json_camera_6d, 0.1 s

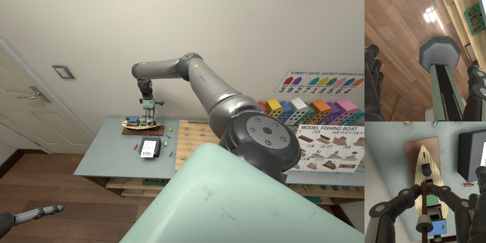R -205 -40 828, -1 70 71, -11 71 -70, 6, tips 0 -14 144, 23 79 145, 0 10 146, -23 77 145. L -434 316 341, 0 66 75, 63 -58 51, 126, tips 0 76 145, 23 -74 147, 0 -74 147, -23 -74 147. Base. Head -51 49. Camera 768, 0 -66 -75
{"right": {"position": [-0.205, -0.040, 0.828], "rotation": [0.994, 0.086, -0.071, -0.111, 0.707, -0.698], "gripper": 0.006, "thumb": [0.000, -0.014, 0.144], "index": [0.023, 0.079, 0.145], "middle": [0.000, 0.010, 0.146], "ring": [-0.023, 0.077, 0.145]}, "left": {"position": [-0.434, 0.316, 0.341], "rotation": [-0.777, -0.474, 0.415, 0.630, -0.584, 0.513], "gripper": 0.126, "thumb": [0.000, 0.076, 0.145], "index": [0.023, -0.074, 0.147], "middle": [0.000, -0.074, 0.147], "ring": [-0.023, -0.074, 0.147]}, "base": [0.000, 0.000, 0.000], "head": [-0.889, 0.850]}

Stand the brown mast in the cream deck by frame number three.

{"right": {"position": [-0.224, -0.029, 0.835], "rotation": [0.998, 0.052, -0.043, -0.068, 0.710, -0.701], "gripper": 0.000, "thumb": [0.000, -0.004, 0.140], "index": [0.023, 0.080, 0.145], "middle": [0.000, -0.007, 0.138], "ring": [-0.023, 0.077, 0.145]}, "left": {"position": [-0.434, 0.317, 0.340], "rotation": [-0.777, -0.474, 0.415, 0.630, -0.583, 0.513], "gripper": 0.126, "thumb": [0.000, 0.076, 0.145], "index": [0.023, -0.074, 0.147], "middle": [0.000, -0.074, 0.147], "ring": [-0.023, -0.074, 0.147]}, "base": [0.000, 0.000, 0.000], "head": [-0.887, 0.850]}
